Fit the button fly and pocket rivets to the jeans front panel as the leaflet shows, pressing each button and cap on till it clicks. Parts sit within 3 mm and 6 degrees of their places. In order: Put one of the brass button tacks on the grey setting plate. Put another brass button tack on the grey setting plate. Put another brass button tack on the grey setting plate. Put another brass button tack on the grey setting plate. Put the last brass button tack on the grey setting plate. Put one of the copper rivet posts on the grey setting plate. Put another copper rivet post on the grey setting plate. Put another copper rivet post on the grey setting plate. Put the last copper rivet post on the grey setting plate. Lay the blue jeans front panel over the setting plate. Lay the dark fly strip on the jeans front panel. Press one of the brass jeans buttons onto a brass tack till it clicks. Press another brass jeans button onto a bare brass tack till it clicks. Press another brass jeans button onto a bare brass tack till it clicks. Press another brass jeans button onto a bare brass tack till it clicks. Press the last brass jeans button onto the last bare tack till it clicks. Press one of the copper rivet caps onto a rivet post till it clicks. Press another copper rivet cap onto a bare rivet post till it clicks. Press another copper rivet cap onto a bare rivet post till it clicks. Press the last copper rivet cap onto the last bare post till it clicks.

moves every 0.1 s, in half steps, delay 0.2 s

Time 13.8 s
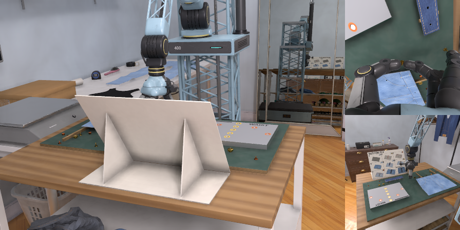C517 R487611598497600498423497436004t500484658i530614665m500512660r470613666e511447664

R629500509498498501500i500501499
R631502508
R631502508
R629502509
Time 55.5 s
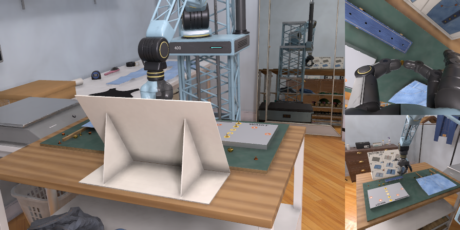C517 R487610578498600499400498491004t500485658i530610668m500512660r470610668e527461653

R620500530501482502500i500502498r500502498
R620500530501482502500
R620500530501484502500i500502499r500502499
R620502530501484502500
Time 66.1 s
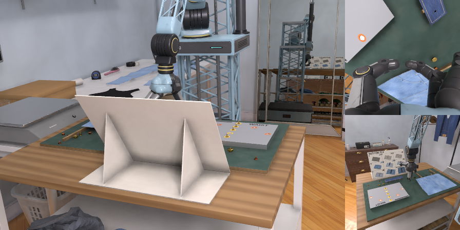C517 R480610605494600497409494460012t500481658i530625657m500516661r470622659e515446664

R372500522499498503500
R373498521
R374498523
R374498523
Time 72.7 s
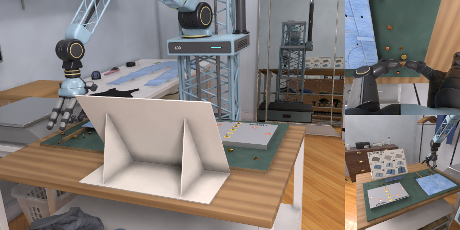C517 R401610612498600496470496405012t500481658i530625657m500517660r470622659e456462680

R513514495506436499500
R512532494504448500500
R505548497503462501500
R503550501500480500500
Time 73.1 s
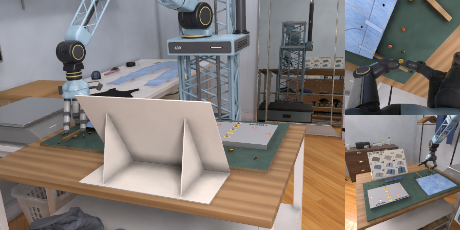C517 R403613611500600499515499401012t500481658i530625657m500517660r470622659e452465681

R502536499
R503518501500500500500
hold
hold
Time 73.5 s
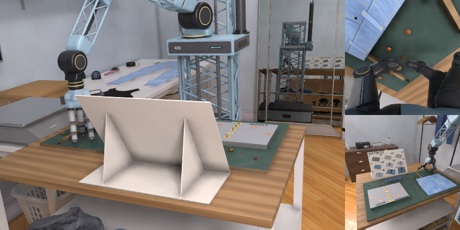C517 R404621611500600500524500403012t500481658i530625657m500517660r470622659e450471680

hold
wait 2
R498502501
R497506499
R497510499
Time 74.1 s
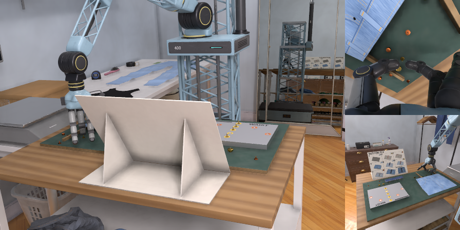C517 R404622611500600500524500403012t500481658i530625657m500517660r470622659e450471679

R497512499
R498512501
R500512500
R500510500
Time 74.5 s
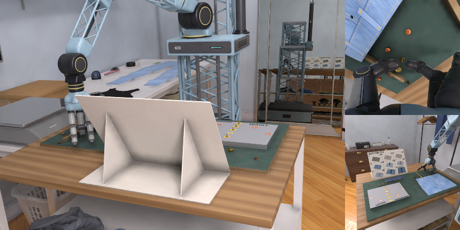C517 R403624611500600500524500403012t500481658i530625657m500517660r470622659e449472679

R500510500
R500508500
R500508500
R502508499
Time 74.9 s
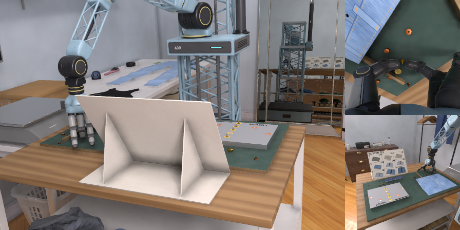C517 R403626611500600500524500403012t500481658i530625657m500517660r470622659e449474678

R500500500
hold
hold
hold
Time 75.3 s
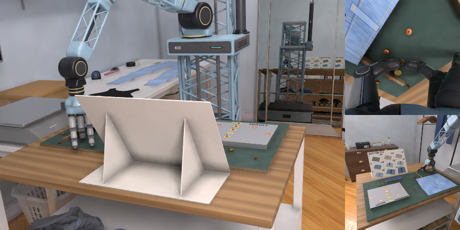C517 R403626611500600500524500403012t500481658i530625657m500517660r470622659e449474678

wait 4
R501502502t500502500m500499500r500502498
Rt500505500m500495500
R500500500
R500494500t500504500m500495500
R500486500t500500501m500499500
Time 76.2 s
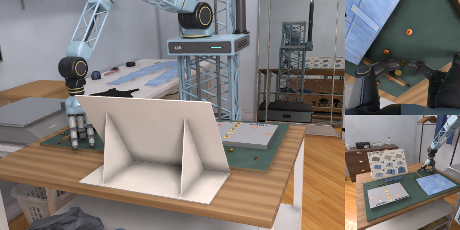C517 R403626611500600500524500403005t500485657i530625657m500513660r470621660e449474678

R500476500t500500499i500499501m500497498
R500472500t500502498i500494506m500495497r500499500
R500482500t500503497i500493506m500494496r500494504
Rt500504498i500492506m500493497r500492506
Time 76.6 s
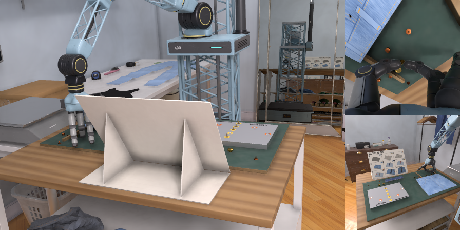C517 R403622611500600500524500403004t500485658i530623658m500513660r470620661e449471679

Ri500492506r500495504
Ri500492506r500498501
R502496499i500492505m500494497
R512478498t500503498i500492505m500495497
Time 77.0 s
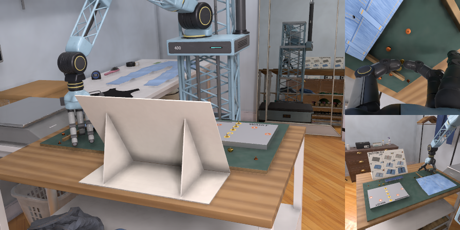C517 R403622611500600500524500403004t500485658i530613666m500512660r470609669e449471680

R527458495i500492505m500496498r500497502
R557450488498498501500t500502499m500497498r500497502
R586458484i500499500r500499500
R611470478i500504497m500498499r500502498
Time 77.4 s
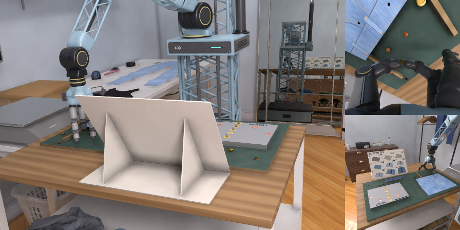C517 R409615610500600499524499403004t500484658i530604672m500512660r470607671e454464680

R621480477499500498500i500506496
R626490477t500501499i500506496r500504498
R626496477i500505497r500504498
R627498476499498498500i500505497r500503498
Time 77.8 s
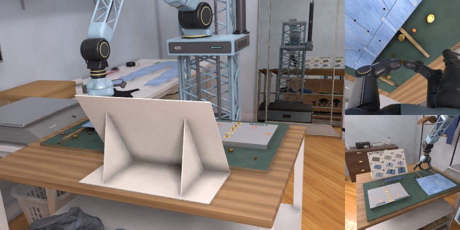C517 R433610606500600498525498403004t500485658i530608669m500512660r470610668e466455677

R627500476r500502498
R626500477i500503498r500502498
R627500476499500498500
R627500476r500502499
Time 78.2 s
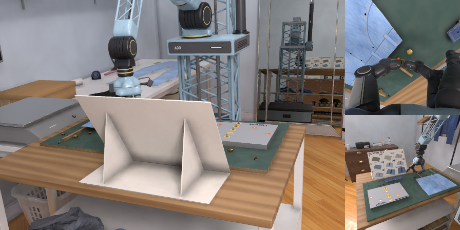C517 R459610601500600498525498403004t500484658i530613666m500512660r470613666e480450672

R627498476
R627500474497498499500i500501499
R627500476
R626500477
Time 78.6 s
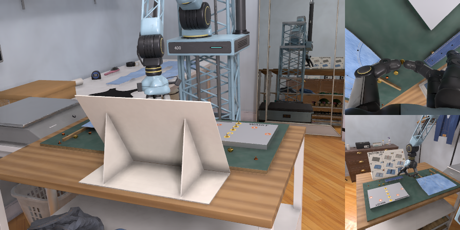C517 R486610595501600497526496403004t500484658i530614665m500512660r470615665e496448667

R626500477499500498500
R626500477
R626502477497498499500
R627506476
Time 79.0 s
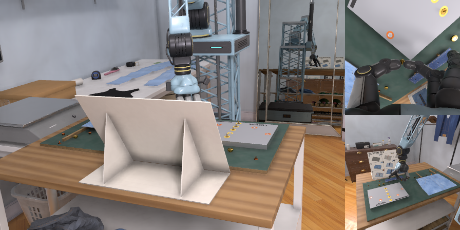C517 R512610591501600496526496403004t500484658i530615665m500512660r470615665e511448663

R624512478497500499500
R607518480
R584522483
R553524490
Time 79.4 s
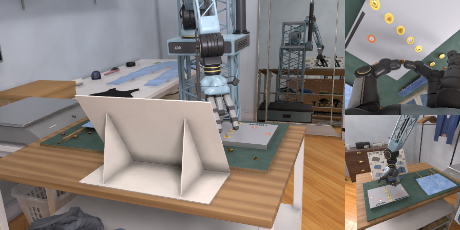C517 R537613586501600494526494404004t500484658i530615664m500512660r470615665e527451659

R529524496
R512514496
R504508498
hold
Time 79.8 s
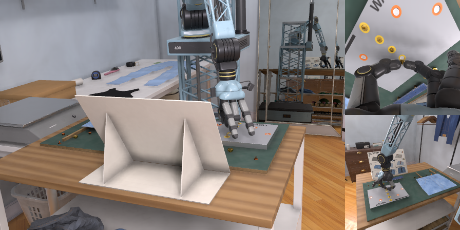C517 R545617585501600494526494404004t500484658i530615664m500512660r470615665e533455657

hold
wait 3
R498502501
R496506500
R494510501
